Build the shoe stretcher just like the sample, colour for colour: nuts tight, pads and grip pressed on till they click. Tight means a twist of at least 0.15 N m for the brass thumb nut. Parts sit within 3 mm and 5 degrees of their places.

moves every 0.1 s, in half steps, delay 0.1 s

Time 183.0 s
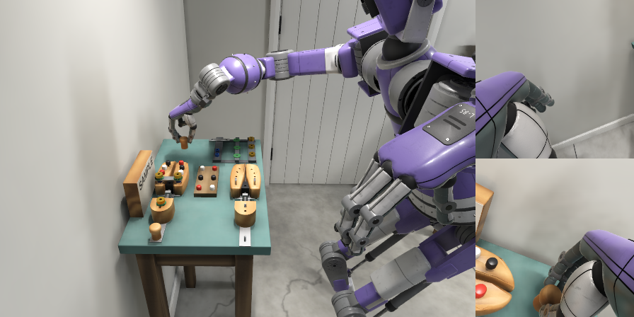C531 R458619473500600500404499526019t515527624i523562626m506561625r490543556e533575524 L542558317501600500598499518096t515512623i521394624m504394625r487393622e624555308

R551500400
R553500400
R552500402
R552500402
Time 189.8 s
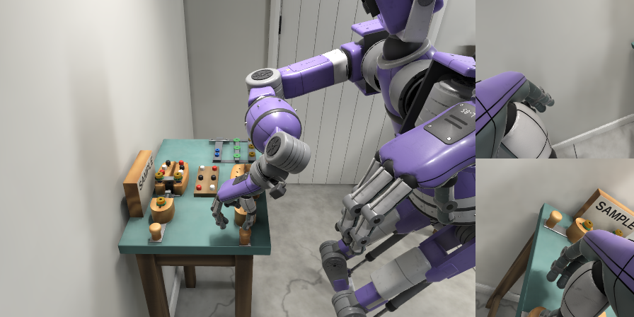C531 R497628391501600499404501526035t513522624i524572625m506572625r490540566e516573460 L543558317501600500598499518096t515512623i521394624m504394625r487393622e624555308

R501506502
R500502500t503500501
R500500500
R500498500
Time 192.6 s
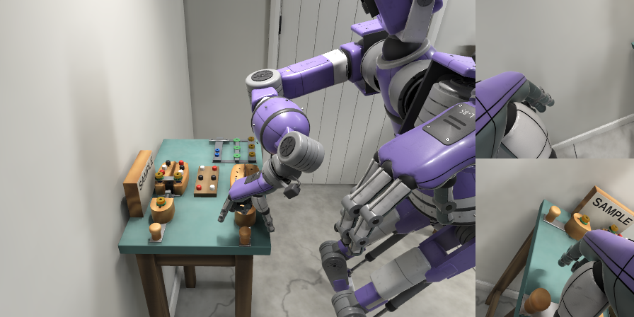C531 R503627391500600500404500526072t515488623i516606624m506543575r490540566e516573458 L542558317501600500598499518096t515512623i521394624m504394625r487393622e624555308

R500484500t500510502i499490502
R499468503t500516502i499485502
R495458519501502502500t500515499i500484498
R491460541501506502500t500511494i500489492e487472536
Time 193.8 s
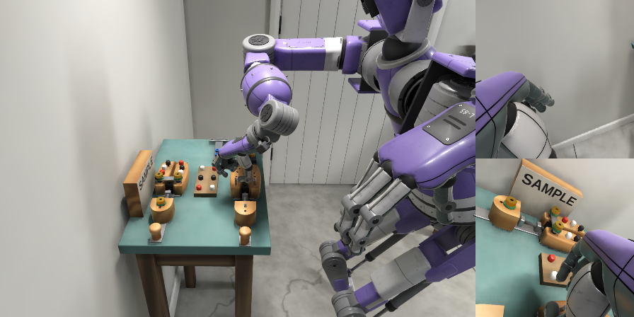C531 R494623431498600502411498546014t517527607i517568608m506544574r490540566e514555491 L542558317501600500598499518096t515512623i521394624m504394625r487393622e624555308

R477512601501514502500t499494500i500498500
R476512599501516502500t500499500
R478514598503516501500t500503500
R478514598503514501500t501505500
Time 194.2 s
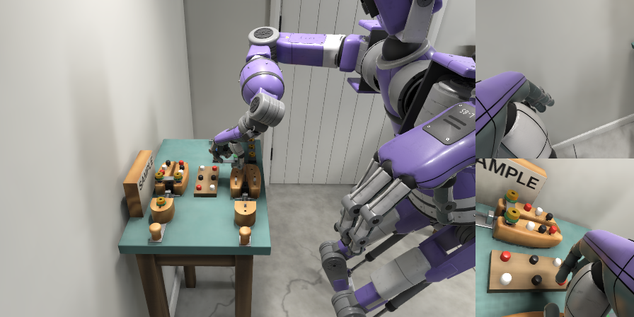C531 R489625453497600502417496555015t517525607i517566608m506544574r490540566e520555509 L542558317501600500598499518096t515512623i521394624m504394625r487393622e624555308

R479514600501514502500t500502499i500497499
R479512600501516502500t500506498i501492497m500500497r500500498
R477512601502516504500t500500499i500499500m501500500r500500501
R478514596502514504500t500500501i499502501m500500501r500500501
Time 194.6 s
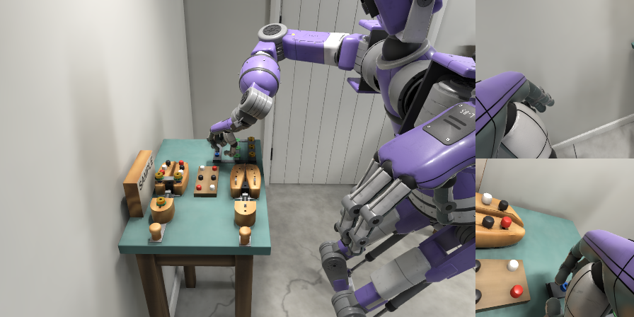C531 R485628474496600503423495564008t517530605i518561606m506543572r490540565e529555523 L542558317501600500598499518096t515512623i521394624m504394625r487393622e624555308

R479516589501514502500i499504501
R483518579501512502500
R490524548i500501500
R496528521500504500500
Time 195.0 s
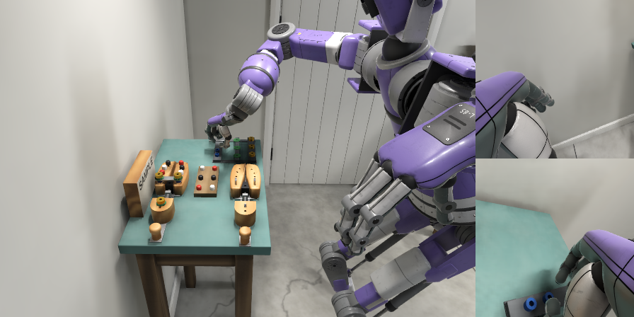C531 R481632490495600504429494570011t517528607i517565607m506543574r490541566e536557531 L542558317501600500598499518096t515512623i521394624m504394625r487393622e624555308

R498520505
hold
hold
hold
R499502498
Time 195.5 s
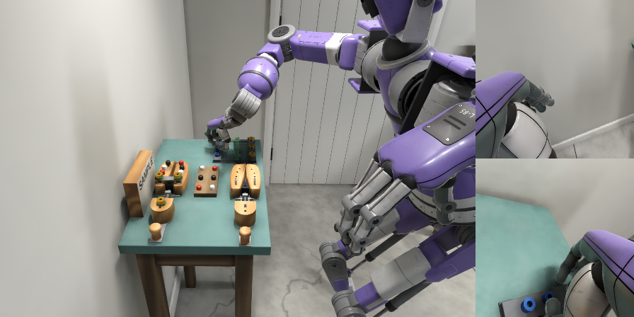C531 R481635491496600504429494571011t517528607i518566608m506543574r490541566e536558531 L542558317501600500598499518096t515512623i521394624m504394625r487393622e624555308

R499506498
R500510500
R500510500
R500510500
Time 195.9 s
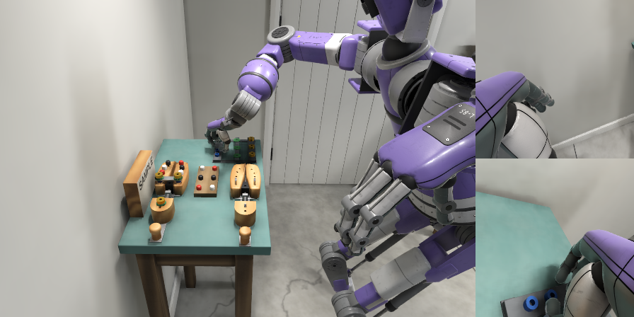C531 R481636491496600504429494571011t517528607i518566608m506543574r490541566e535559531 L542558317501600500598499518096t515512623i521394624m504394625r487393622e624555308

R500512500
R500512500
R502508499
R502506499
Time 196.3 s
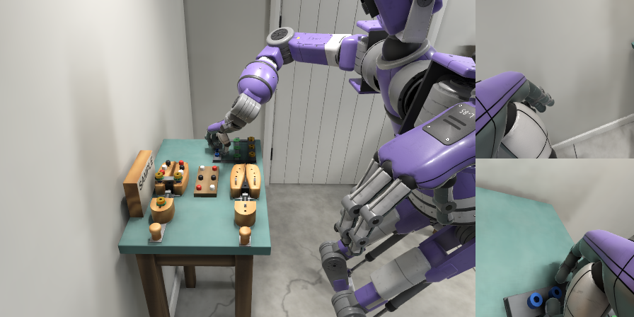C531 R481639491496600504429494571011t517528607i518566608m506543574r490541566e535560530 L542558317501600500598499518096t515512623i521394624m504394625r487393622e624555308

R500508500
R500500500
hold
hold
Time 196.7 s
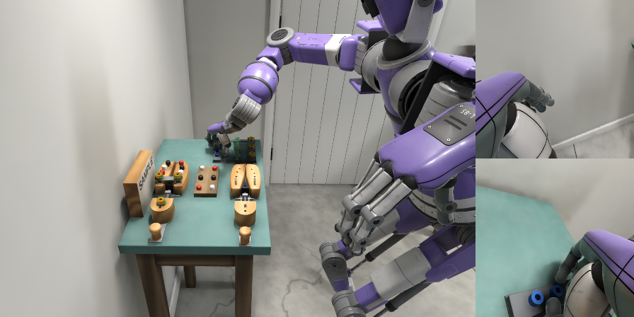C531 R481639490496600504429494571011t517528607i518566608m506543574r490541566e535560530 L542558317501600500598499518096t515512623i521394624m504394625r487393622e624555308

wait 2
Rt501500500
Rt501501500
Rt500505500i500495500
Rt500505500
Ri501495500
Ri501495500
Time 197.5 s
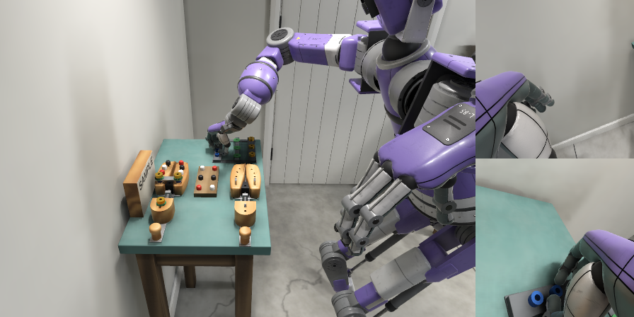C531 R481639491496600504429494571005t517533606i518561608m506543574r490541566e535560530 L542558317501600500598499518096t515512623i521394624m504394625r487393622e624555308

Rt500501500i501495500
Rt500499500i500499500
Rt500500499i500499499m500500499r500500499
Rt500503497i500497497m500500497r500500497
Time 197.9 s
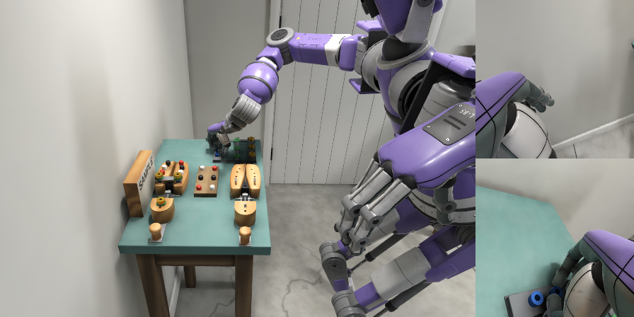C531 R481639491496600504429494571004t517532606i518559608m506543574r490541566e535560530 L542558317501600500598499518096t515512623i521394624m504394625r487393622e624555308

R500492500t501503498
R501476497t501504498i501495498m500500497r500500497
R510470478m500500497r500500497
R526476452t500503499m500500497
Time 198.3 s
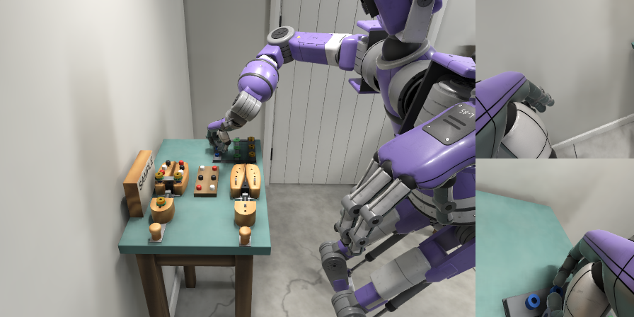C531 R482635489496600504429494571002t518534606i519558607m506543570r490541562e535559530 L542558317501600500598499518096t515512623i521394624m504394625r487393622e624555308

R535480429m500500497r500500497
R542482415m500500497
R547482411502500499500m500500497r500501497
R546482409e452500431
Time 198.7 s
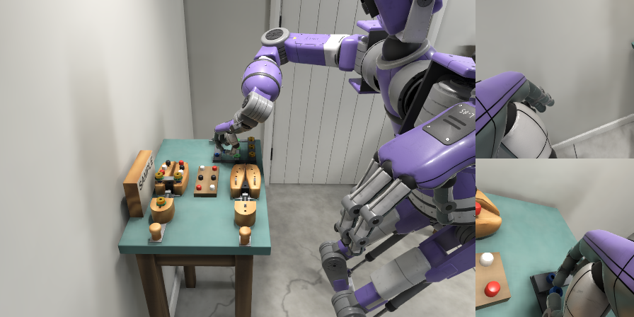C531 R490631472495600504429494571002t518534606i519558608m506544566r490541559e527560521 L542558317501600500598499518096t515512623i521394624m504394625r487393622e624555308

R546482407m500500497r500501498e447478414
R545482410e448458402
R547482411m500501498r500501498e455448398
R547482411e464444387
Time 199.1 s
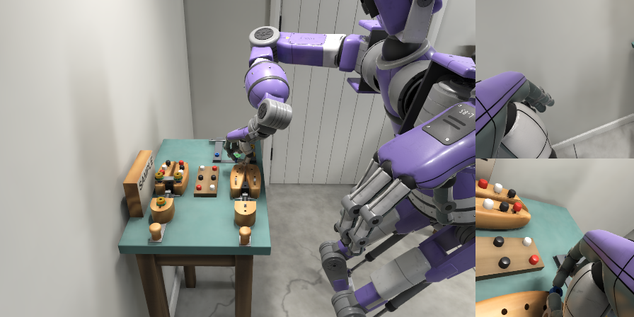C531 R501627453495600505429493570002t518534606i519558608m506544563r490542557e517553501 L542558317501600500598499518096t515512623i521394624m504394625r487393622e624555308

R543482417e476450386
R539484423e486468404
R531492439
R521504461
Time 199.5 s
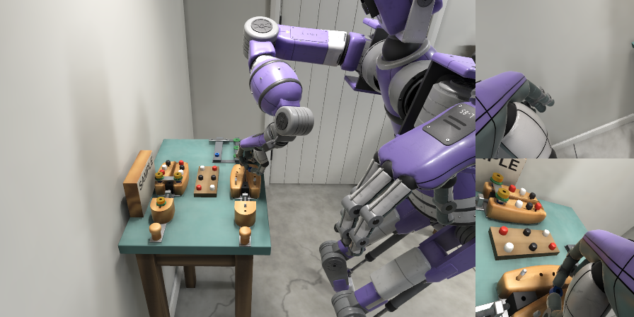C531 R509624436495600505430493571003t518534606i519558608m506544563r490543556e513546481 L542558317501600500598499518096t515512623i521394624m504394625r487393622e624555308

R509510481
R504506494
hold
hold
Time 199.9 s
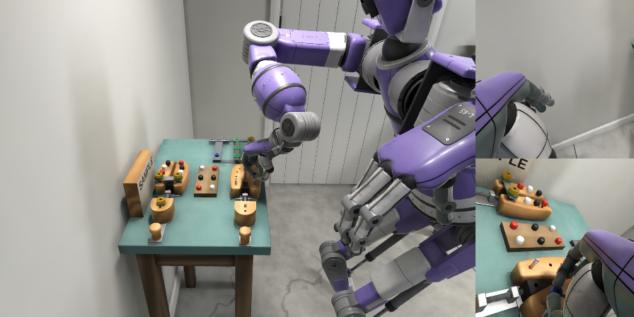C531 R510625434496600505429494571003t518534606i519558608m506544563r490543556e512547478 L542558317501600500598499518096t515512623i521394624m504394625r487393622e624555308

hold
R500502500
R501506502
R501510502
R500512500
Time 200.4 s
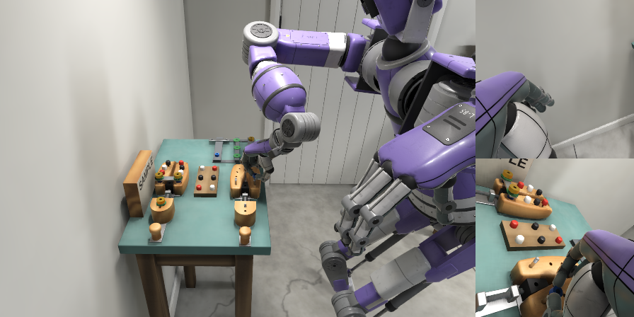C531 R510626434496600505429494571003t518534606i519558608m506544563r490543556e512548478 L542558317501600500598499518096t515512623i521394624m504394625r487393622e624555308

R500512500
R500510500
R500510500
R500510500
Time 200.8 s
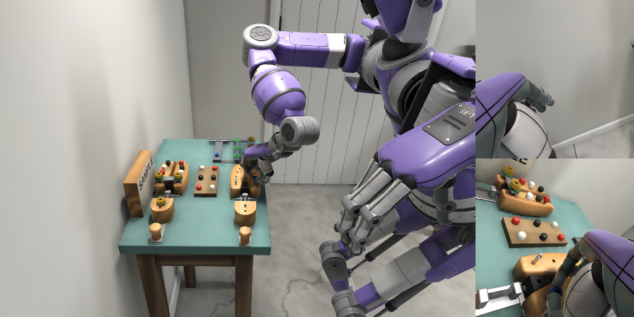C531 R510629434496600505429494571003t518534606i519558608m506544563r490543556e512550477 L542558317501600500598499518096t515512623i521394624m504394625r487393622e624555308

R500512500
R500512500
R500510500
R500510500
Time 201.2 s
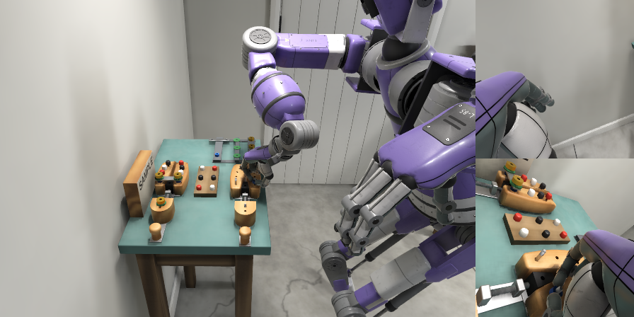C531 R510631434496600505429494571003t518534606i519558608m506544563r490543556e512551477 L542558317501600500598499518096t515512623i521394624m504394625r487393622e624555308

R500508500
hold
hold
Rr500501500
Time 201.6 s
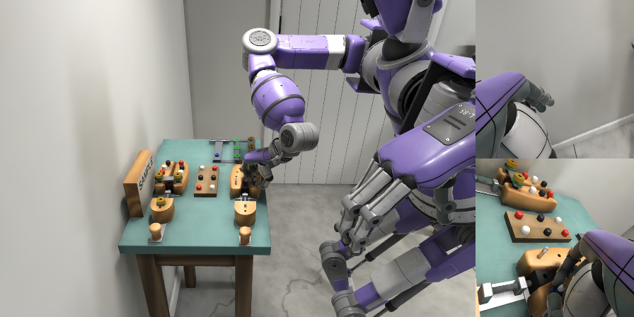C531 R510632434496600505429494571003t518534606i519558608m506544563r490543556e512552477 L542558317501600500598499518096t515512623i521394624m504394625r487393622e624555308

Rt500502499i500498499
Rt500499500i500501500r500499500
Rr500499500
Rt500498500i500502500
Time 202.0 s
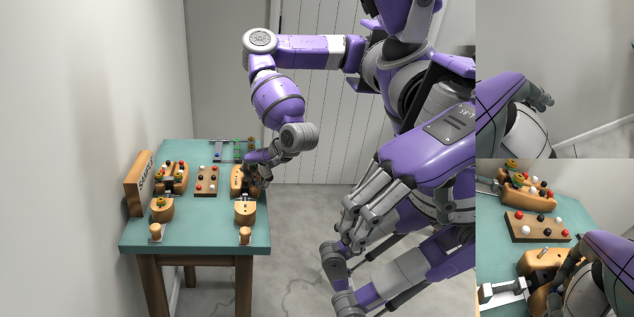C531 R510632434496600505429494571004t518533606i519559608m506544563r490542556e512552477 L542558317501600500598499518096t515512623i521394624m504394625r487393622e624555308

Rt500497501i500502500
Rt500496501i500503500
Rt500495502i499505500m500499505r500499504
Rt500495501m500498507r500499505
Rt499496500m500499507r500500507
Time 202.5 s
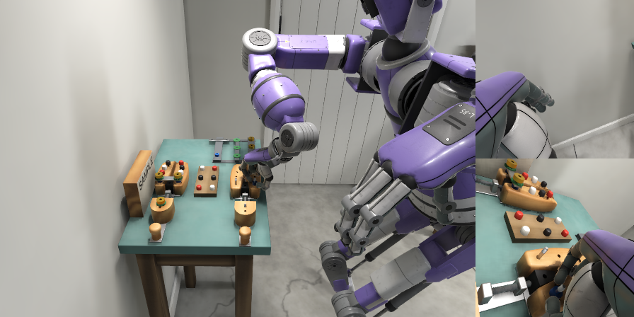C531 R510632434496600505429494571010t518529607i518565608m506543567r490541559e512552477 L542558317501600500598499518096t515512623i521394624m504394625r487393622e624555308

Rm500500506r500499506
R500492500t499498500m500501504r500499505
R500478500m500501503
R495464509t500501500
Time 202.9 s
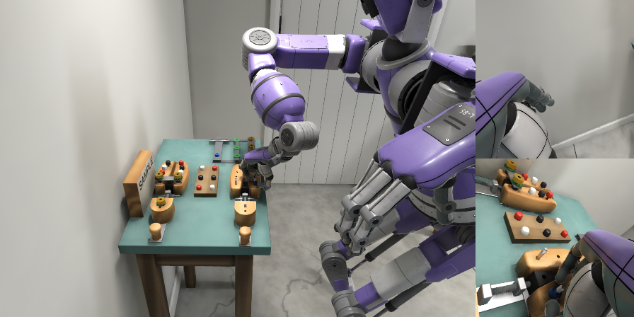C531 R510630434496600505429494571014t517526607i518565608m506543573r490540565e512550477 L542558317501600500598499518096t515512623i521394624m504394625r487393622e624555308

R486456523t501502500m500500501
R472470547
R458496570
R451514584t500501500
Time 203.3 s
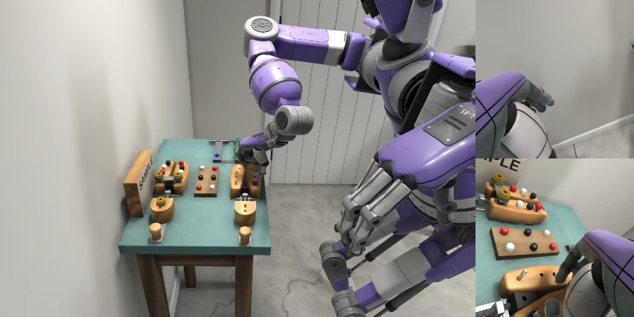C531 R505624443496600504429494571012t518527607i518566608m506543574r490540566e514545488 L542558317501600500598499518096t515512623i521394624m504394625r487393622e624555308

R449518586
R449518586
R449518586
R449518586
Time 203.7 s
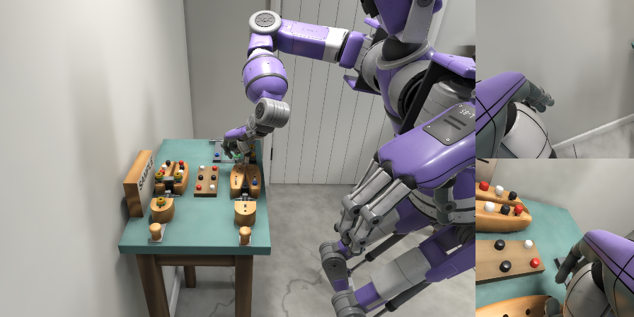C531 R494628462496600504429494571011t518528607i518566608m506543574r490540566e519544506 L542558317501600500598499518096t515512623i521394624m504394625r487393622e624555308

R451516584e534508570
R453516578e536518565
R456516575 Le500498500
R467516555
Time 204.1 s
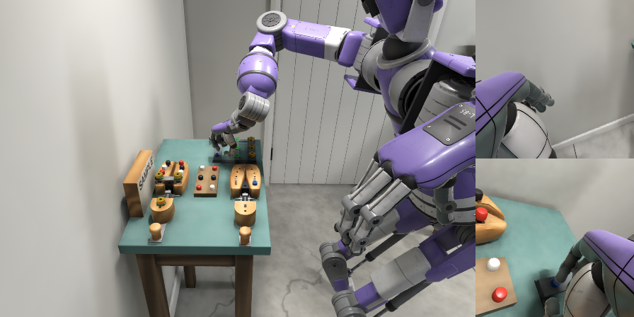C531 R483631479496600504429494571011t518528607i518566608m506543574r490540566e526547519 L542558317501600500598499518096t515512623i521394624m504394625r487393622e624554308

R483522533e514526522
R489510515e511524517
R498508505e506516508
Re501504502
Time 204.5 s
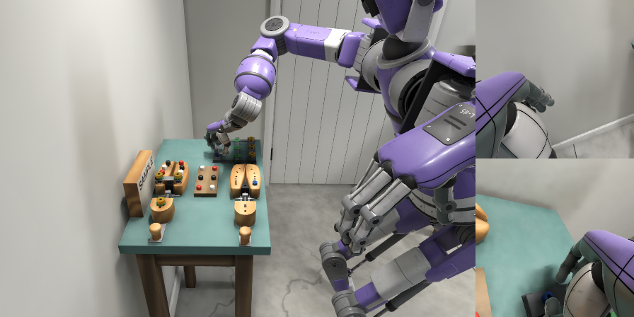C531 R481634484496600504429494571011t518528607i518566608m506543574r490540566e529551523 L542558317501600500598499518096t515512623i521394624m504394625r487393622e624554308

hold
hold
hold
R500502500
R500506500
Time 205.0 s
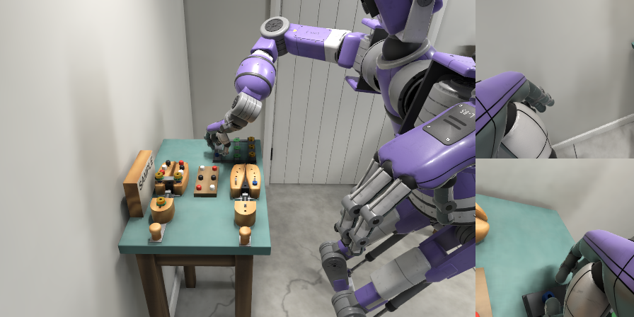C531 R481635484496600505429494571011t518528607i518566608m506543574r490540566e529551523 L542558317501600500598499518096t515512623i521394624m504394625r487393622e624555308

R499510498
R501510497
R501510497
R502510499
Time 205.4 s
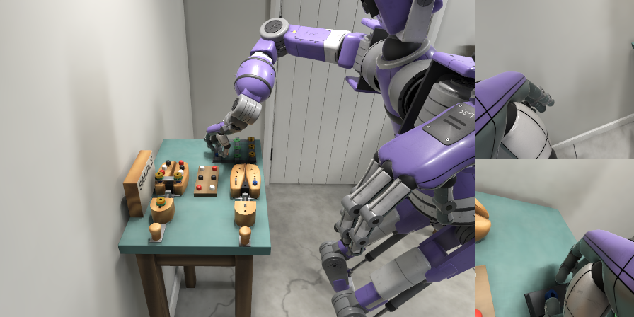C531 R481636483496600505429494571011t518528607i518566608m506543574r490540566e528552522 L542558317501600500598499518096t515512623i521394624m504394625r487393622e624555308

R500510500
R500508500
R500508500
R500508500
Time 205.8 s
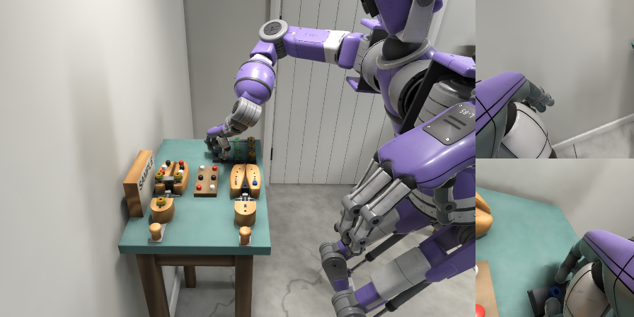C531 R481638483496600505429494571011t518528607i518566608m506543574r490540566e528554522 L542558317501600500598499518096t515512623i521394624m504394625r487393622e624555308

hold
R500500500
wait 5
Rt500502500i500497500
Rt500504500i500495500
Rt500504500
